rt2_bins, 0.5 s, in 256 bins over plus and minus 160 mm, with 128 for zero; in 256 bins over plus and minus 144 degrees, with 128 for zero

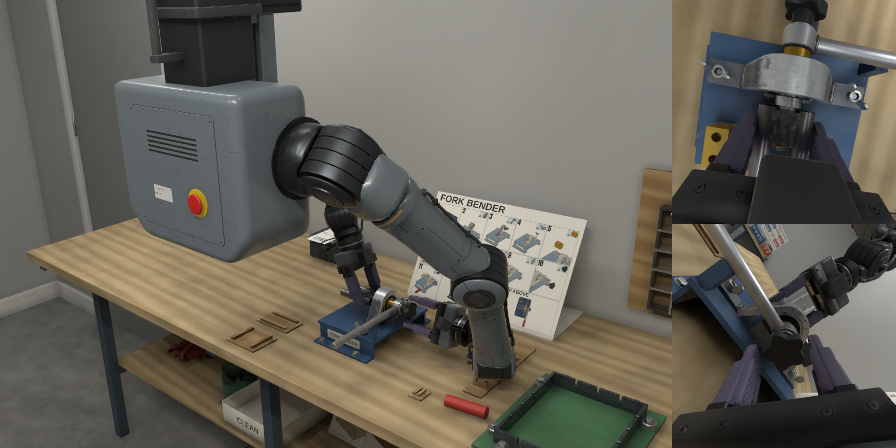R 465 -78 85, 0 100 1, 33 0 94, 53. L 462 57 90, 0 -38 -92, -100 0 0, 59. Base. Camera -702 -908 818, 70 63 -34, 67 -75 -3

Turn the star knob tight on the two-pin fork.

0 128 128 128 128 128 128 169 128 128 128 128 128 128 126 128 128 128
